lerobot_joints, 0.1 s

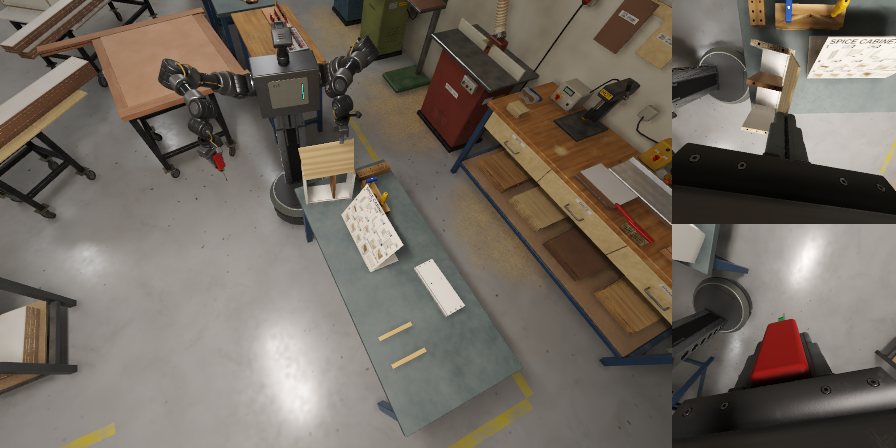R joints 144 41 -141 95 -77 36 -96, 505 -425 508, 0 0 -100, 72 -69 0, 42. L joints 138 16 -127 94 -68 43 65, 534 190 531, 1 2 -100, 100 -9 1, 2. Torso joints 871. Base. Camera 1526 -146 1575, -45 15 -88, 26 96 4
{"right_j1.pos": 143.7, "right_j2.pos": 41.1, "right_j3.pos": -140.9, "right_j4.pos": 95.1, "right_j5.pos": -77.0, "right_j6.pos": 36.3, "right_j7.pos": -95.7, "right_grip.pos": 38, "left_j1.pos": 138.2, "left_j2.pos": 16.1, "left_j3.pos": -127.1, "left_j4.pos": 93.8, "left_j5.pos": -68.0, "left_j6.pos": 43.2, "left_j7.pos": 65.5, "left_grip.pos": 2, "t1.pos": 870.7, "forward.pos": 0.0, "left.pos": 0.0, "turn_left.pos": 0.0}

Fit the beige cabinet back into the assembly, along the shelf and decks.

{"right_j1.pos": 143.8, "right_j2.pos": 41.1, "right_j3.pos": -140.9, "right_j4.pos": 95.1, "right_j5.pos": -77.1, "right_j6.pos": 36.4, "right_j7.pos": -95.7, "right_grip.pos": 29, "left_j1.pos": 137.6, "left_j2.pos": 15.2, "left_j3.pos": -127.4, "left_j4.pos": 92.1, "left_j5.pos": -68.0, "left_j6.pos": 43.8, "left_j7.pos": 64.5, "left_grip.pos": 0, "t1.pos": 870.8, "forward.pos": 0.0, "left.pos": 0.0, "turn_left.pos": 0.0}
